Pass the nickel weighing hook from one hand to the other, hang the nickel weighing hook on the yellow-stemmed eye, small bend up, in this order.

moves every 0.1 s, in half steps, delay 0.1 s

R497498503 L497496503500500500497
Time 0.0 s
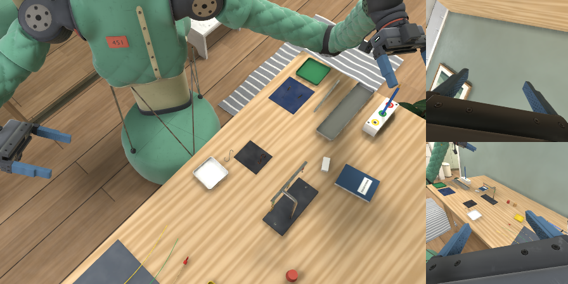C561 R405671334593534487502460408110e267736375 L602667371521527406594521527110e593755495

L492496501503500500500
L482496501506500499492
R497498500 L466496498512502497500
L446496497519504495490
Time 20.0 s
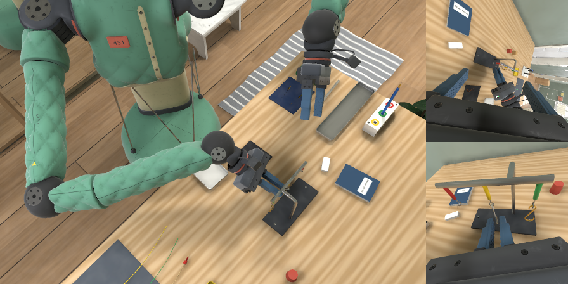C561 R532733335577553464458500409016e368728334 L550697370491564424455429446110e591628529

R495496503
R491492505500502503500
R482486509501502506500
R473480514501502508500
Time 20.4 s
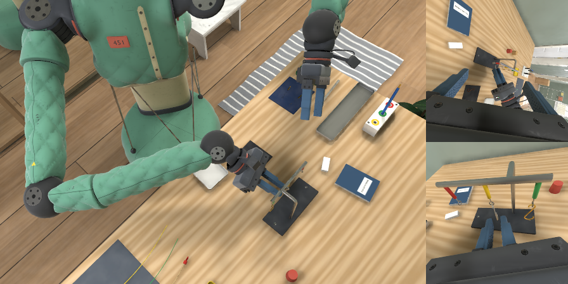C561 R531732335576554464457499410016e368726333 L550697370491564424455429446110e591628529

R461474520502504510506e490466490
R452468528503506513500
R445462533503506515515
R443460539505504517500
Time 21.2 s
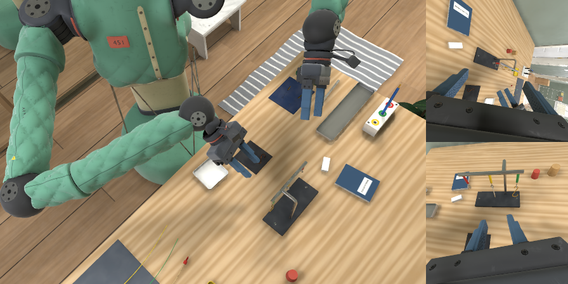C561 R509718348560571462451494413046e361708329 L550697370491564424455429446110e591628529

R451466532504504514503e497458495
R467476522504502511500
R480486515502502507500
R492492507
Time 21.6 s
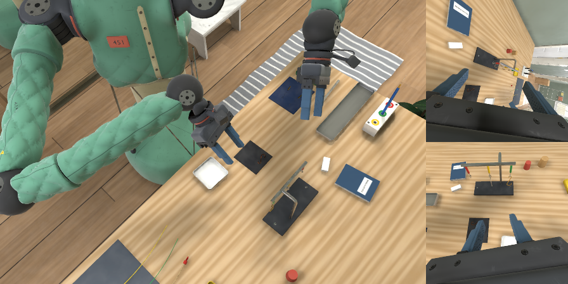C561 R501712354553576462450492414050e360702328 L550697370491564424455429446110e591628529

R496496502
hold
hold
hold
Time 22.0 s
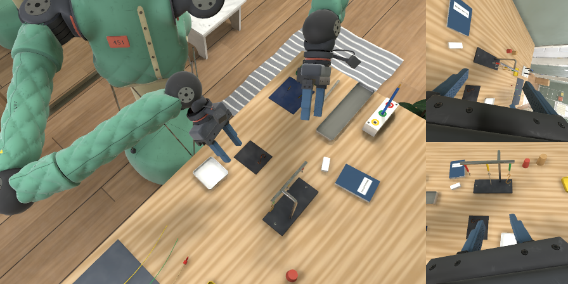C561 R500712355551577462449491414050e360701328 L550697370491564424455429446110e591628529

hold
hold
hold
hold
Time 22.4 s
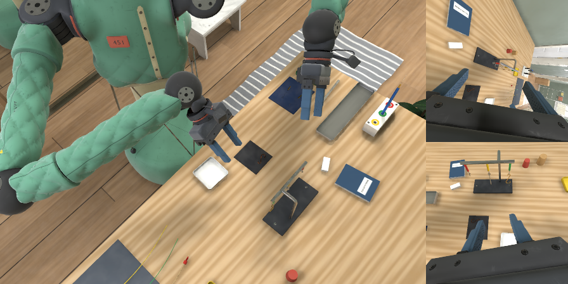C561 R500712355551577462449491414050e360701328 L550697370491564424455429446110e591628529

hold
hold
hold
hold
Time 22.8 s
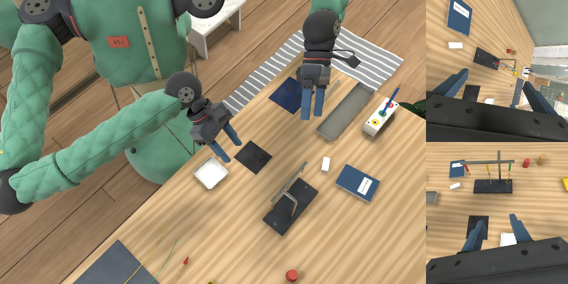C561 R500712355551577462449491414050e360701328 L550697370491564424455429446110e591628529

done
